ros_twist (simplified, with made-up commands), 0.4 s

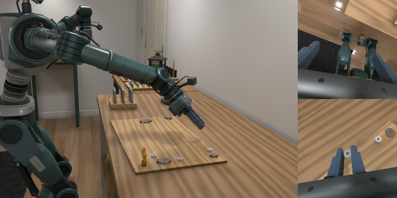R 539 -609 71, 57 -41 -71, -58 -81 0, 16. L 309 170 250, 0 0 -100, 0 -100 0, 110. Base. Camera 19 -1359 387, 39 89 -25, 92 -39 2

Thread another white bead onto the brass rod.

right_twist: {linear: {x: 0.066, y: 0.204, z: 0.089}, angular: {x: 0.00, y: 0.00, z: 0.36}}
right_gripper: {position: 0.000}
left_twist: {linear: {x: 0.000, y: 0.000, z: 0.000}, angular: {x: 0.00, y: 0.00, z: 0.00}}
left_gripper: {position: 0.110}
cmd_vel: {linear: {x: 0.000, y: 0.000}, angular: {z: 0.000}}
